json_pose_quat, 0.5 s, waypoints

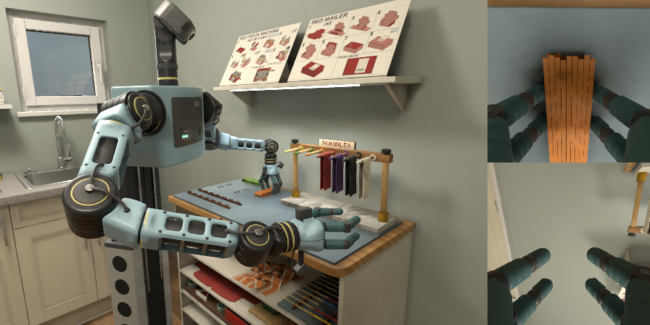R 587 -210 1092, 75 66 0, -66 75 0, 36, tips 18 -26 131, 19 26 131, -19 26 131, -19 -26 131. L 229 616 908, 0 0 -100, 86 -52 0, 43, tips 19 29 131, 19 -30 131, -19 -30 131, -19 30 131. Base. Camera 584 -904 1368, -30 93 -20, 95 30 -2
{"right": {"position": [0.587, -0.210, 1.092], "rotation": [0.661, -0.251, 0.662, 0.250], "gripper": 0.036, "thumb": [0.018, -0.026, 0.131], "index": [0.019, 0.026, 0.131], "middle": [-0.019, 0.026, 0.131], "ring": [-0.019, -0.026, 0.131]}, "left": {"position": [0.229, 0.616, 0.908], "rotation": [0.000, -0.870, -0.492, 0.000], "gripper": 0.043, "thumb": [0.019, 0.029, 0.131], "index": [0.019, -0.030, 0.131], "middle": [-0.019, -0.030, 0.131], "ring": [-0.019, 0.030, 0.131]}, "base": [0.000, 0.000, 0.000]}

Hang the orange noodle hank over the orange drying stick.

{"right": {"rotation": [0.661, -0.250, 0.662, 0.251], "thumb": [0.019, -0.026, 0.132]}, "left": {"position": [0.229, 0.617, 0.907], "rotation": [0.001, -0.870, -0.493, -0.001], "gripper": 0.022, "thumb": [0.019, 0.023, 0.131], "index": [0.019, -0.024, 0.130], "middle": [-0.019, -0.023, 0.130], "ring": [-0.019, 0.024, 0.131]}}
